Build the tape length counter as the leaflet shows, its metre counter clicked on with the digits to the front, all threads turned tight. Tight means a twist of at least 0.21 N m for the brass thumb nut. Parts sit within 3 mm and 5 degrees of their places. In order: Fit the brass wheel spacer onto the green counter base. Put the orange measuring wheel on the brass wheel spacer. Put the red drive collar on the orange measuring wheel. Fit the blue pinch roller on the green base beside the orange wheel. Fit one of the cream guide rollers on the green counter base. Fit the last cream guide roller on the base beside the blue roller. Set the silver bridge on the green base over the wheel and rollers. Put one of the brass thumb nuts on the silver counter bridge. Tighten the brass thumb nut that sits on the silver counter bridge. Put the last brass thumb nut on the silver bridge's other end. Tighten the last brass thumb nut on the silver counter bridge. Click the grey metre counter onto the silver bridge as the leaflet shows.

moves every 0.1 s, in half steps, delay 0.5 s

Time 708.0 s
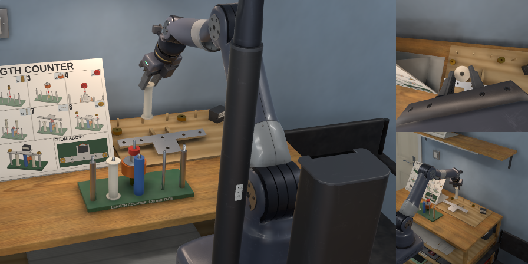C528 R478697685463586536570500571034e529617590

R521470402498476500500
R522470400498476500500
R522470400500474500500
R522470400500474502500
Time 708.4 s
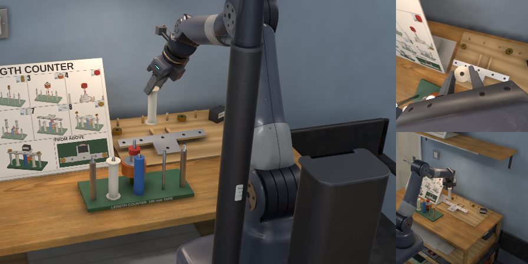C528 R482691664457586529556500583034e536606575

R521472402498474502500
R520478406498476500500
R516498424500478500500
R512516445500482500500
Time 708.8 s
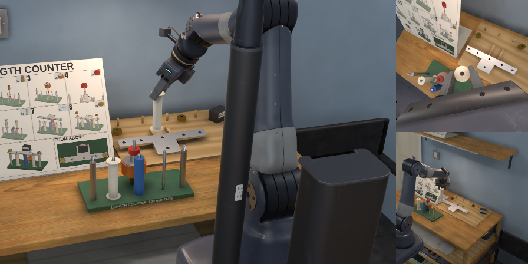C528 R486685642453586521540500592034e543600559

R506514473498490500500
R502504490
hold
hold
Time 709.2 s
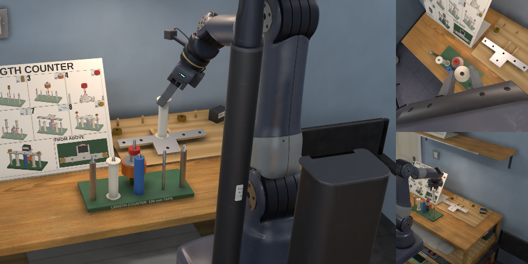C528 R491679621450586511522500598034e549597542

hold
hold
R502500502
hold
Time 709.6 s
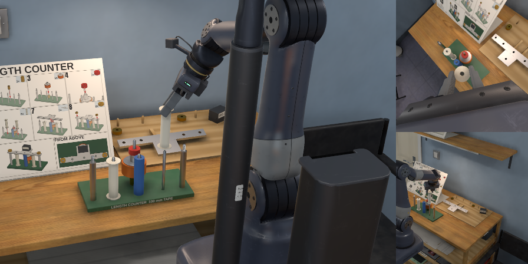C528 R492682613449586507514500599034e551596539

R500500502
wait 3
R504508499
R504516499500500498500
R502520498
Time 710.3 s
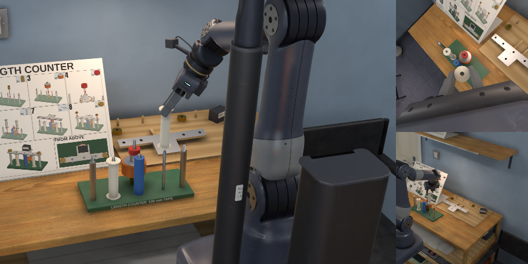C528 R492682614449586507514500599034e551596539

R502520498
R502526500
R502536500
R500556500
